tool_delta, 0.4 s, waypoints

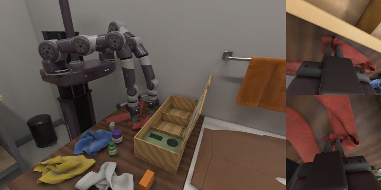R -63 516 731, 1 100 0, 54 0 -84, 16. L 64 517 819, 1 100 -1, -27 -1 -96, 15. Base. Camera 532, 0 41 91, 100 1 0

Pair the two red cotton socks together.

R500505502500500500493 L500506502501499500494 B500500500
